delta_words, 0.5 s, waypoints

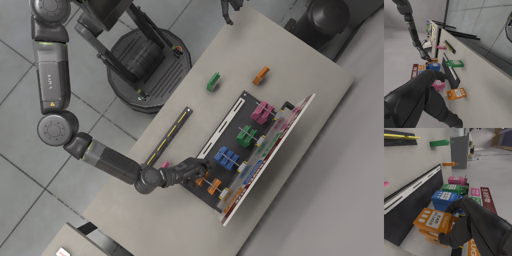R 38 1115 -27, 62 66 -43, 57 0 82, 50, tips 15 14 124, 23 80 125, 6 79 125, -10 43 56, -22 42 51. L 179 1100 594, 53 75 -40, 60 0 80, 96, tips 15 12 123, 24 -106 124, 7 -107 125, -10 -40 65, -21 -39 59. Base. Camera 1302, 0 99 13, 100 0 0

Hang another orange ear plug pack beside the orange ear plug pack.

R right 25 down 5 near 18 tipaway 0 close 15t501516498i499493499m500492499r499500500l501499501 L right 0t500499500i500500500m500500499r500500500l500500500 B500500500
